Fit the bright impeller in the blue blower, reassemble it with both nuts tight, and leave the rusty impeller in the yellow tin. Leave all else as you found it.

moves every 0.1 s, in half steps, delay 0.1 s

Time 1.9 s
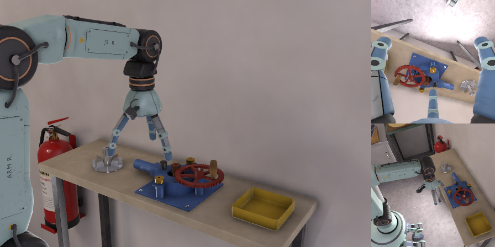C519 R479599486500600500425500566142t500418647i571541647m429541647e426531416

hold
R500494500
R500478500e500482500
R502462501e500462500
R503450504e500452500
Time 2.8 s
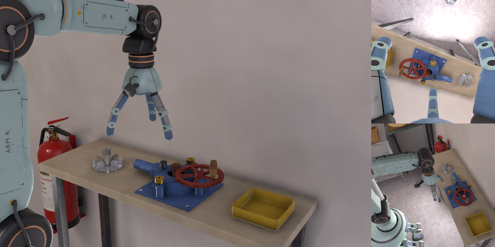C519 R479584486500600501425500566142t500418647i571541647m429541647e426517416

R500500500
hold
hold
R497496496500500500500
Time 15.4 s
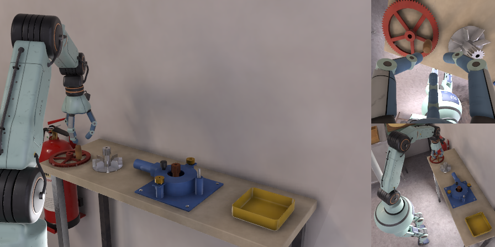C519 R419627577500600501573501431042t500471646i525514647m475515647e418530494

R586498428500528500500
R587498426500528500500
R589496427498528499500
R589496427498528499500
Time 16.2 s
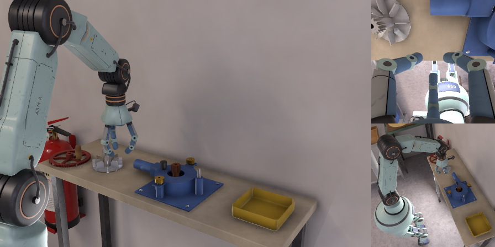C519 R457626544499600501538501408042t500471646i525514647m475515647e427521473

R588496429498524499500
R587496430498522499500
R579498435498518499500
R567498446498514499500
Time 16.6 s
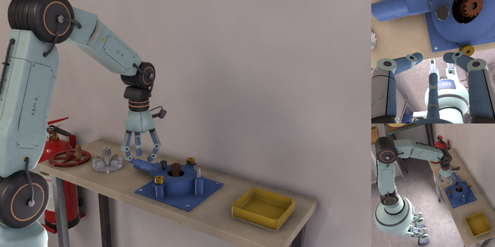C519 R476625528499600501521501402042t500471646i525514647m475515647e430519467

R553498456498510499500
R536498471
R520500484499502497500
R509500494
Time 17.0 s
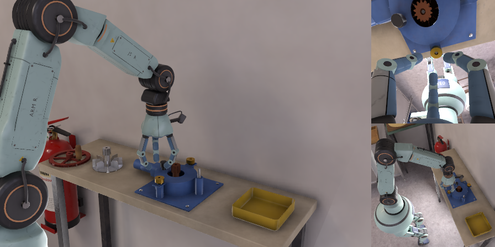C519 R486625520499600501515501401042t500471646i525514647m475515647e432520466

R504500498498502499500
hold
hold
R497512501m501499499
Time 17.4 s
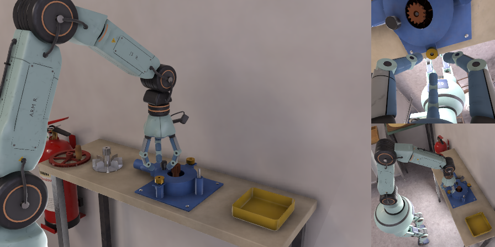C519 R487625519500600500514500401042t500471646i525514647m475515647e432520466

R497528501t500504499i494497498m506496498
R498544499t500503500i498499500m502499500
R500550500t500505499i493496498m506496498
R500542500t500499501i501501501m499500501
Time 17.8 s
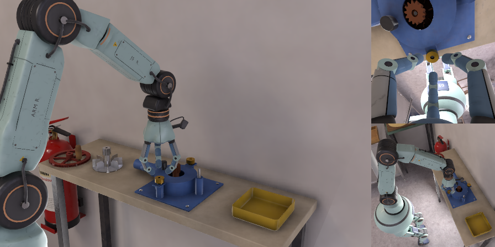C519 R486632519500600500514500401035t500474646i522513646m478513646e435521469

R500526500t500499501i502501501m498501501
R498512499
hold
hold
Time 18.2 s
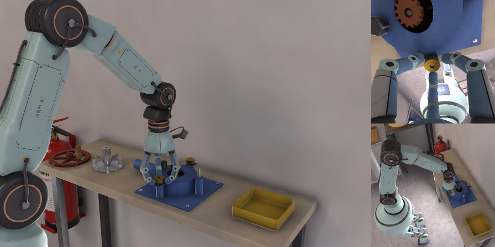C519 R486637519500600500514500401036t500473647i523513647m477513647e436522470

Rt500506500i496497500m505497500
hold
Rt500506500i495497500m505497500
Rt500501500i495498500m505497500
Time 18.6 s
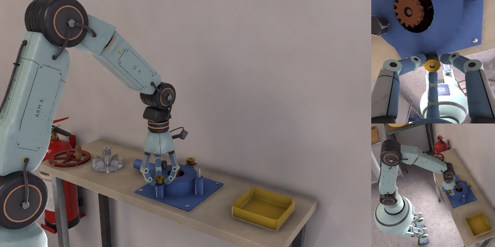C519 R486637519500600500514500401027t500478647i519511647m482511647e436522470

R500500500i495498500m505497500
Rt500500499i495497500m503499500
Rt500507497i495497497m505497497
Rt500513495i488493493m512493493
Rt500514495i487493492m514492492
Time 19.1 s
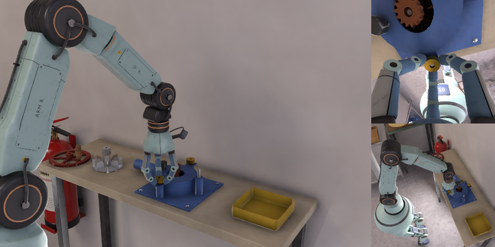C519 R486637519500600500514500401022t500479647i516509647m484509647e436522470

R500500500
Rt500512495i487492493
hold
Rm514491492
R500500500500492500500i486492493
R500500500500452500500t500513494i486491492m515491491
R500500500500410500500
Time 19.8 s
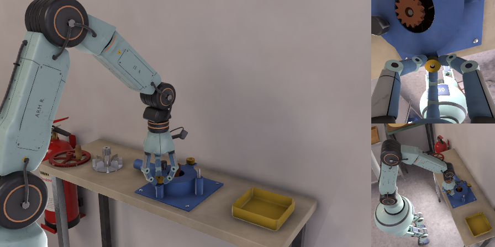C519 R486637519500600500521500402021t500480647i516510646m484509647e436522471

R500500500500388500500i485490491m516491491
R500500500500386500500t500514494i483489490m517490490
R500500500500386500500t500516493i482488489m519489489
R498498499500384500500
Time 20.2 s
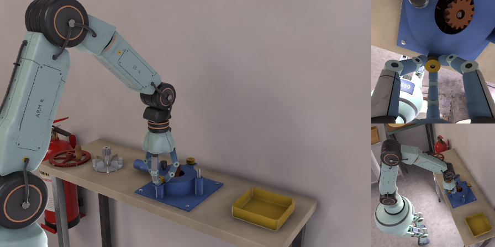C519 R486637519500600500585500448021t500480647i516510646m485509646e436522471

R498498499499384502500
R498500499499386502500t500515493
R498500499500386500500
R498498499500384500500
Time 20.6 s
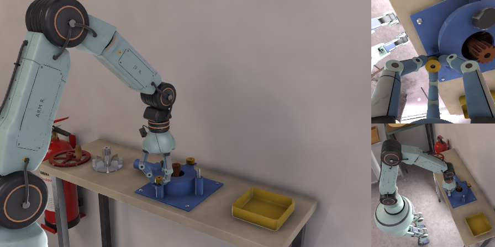C519 R486637520500600500595500530021t500481646i516510646m485510646e436522471

R498498499500384500500
R499500497500386500500
R499498497500388500500
R499498497500386500500
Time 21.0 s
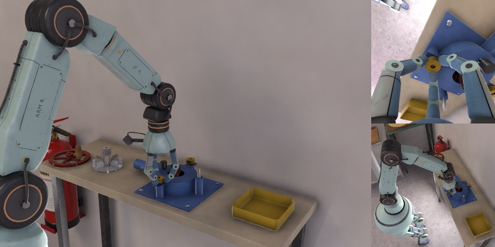C519 R486637520500600501539499592021t500481646i516510646m485510646e436522470

R499500497500386500500
R499498497500386500500
R499498497498386499500
R499498497498386499500
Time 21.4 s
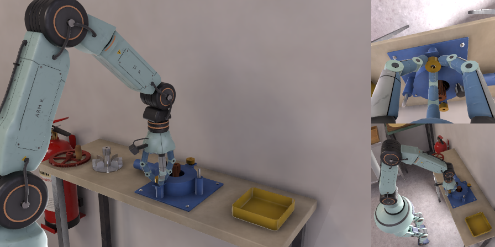C519 R486637520500600501456499590021t500481646i516510646m484510647e436522470

R499498497500386500500
R501498498499386502500
R501498498500386500500
R501498498500386500500
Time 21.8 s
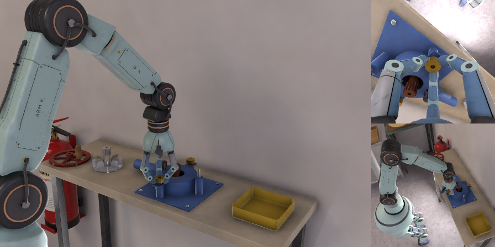C519 R486637520499600500403499525021t500481646i516510646m484510647e436522471

R501498498500390500500
R500498500500400500500t500511495i486490492m515491492
R500498500500436500500t500504499i495497498m505497498
R500500500500470500500t500499500i501501500m499501500
